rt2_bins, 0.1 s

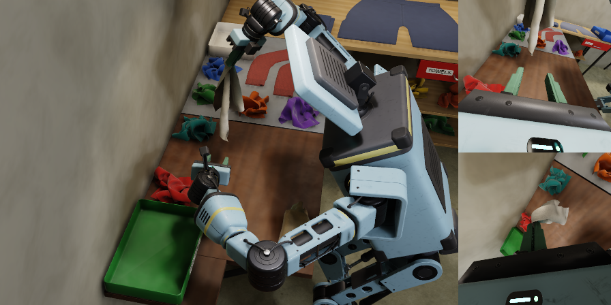R 525 -147 414, 47 0 -88, -62 -71 -34, 2. L 520 68 191, 0 -95 -32, -100 0 -1, 45. Base. Camera 260 1348 1387, 13 -74 -67, -98 -20 3

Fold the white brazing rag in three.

0 128 128 128 128 128 128 255 128 128 128 128 128 128 151 128 128 128
